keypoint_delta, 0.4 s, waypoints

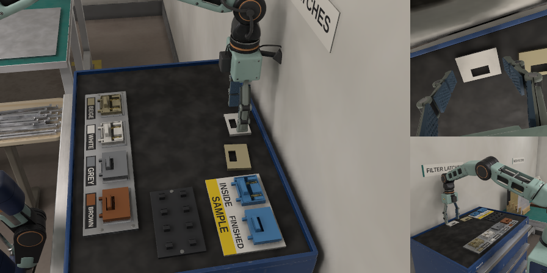R 95 675 836, 0 100 0, 15 0 -99, 87. Camera 716, 2 67 74, 100 -2 0

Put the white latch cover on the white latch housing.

R500521499501500500501500500
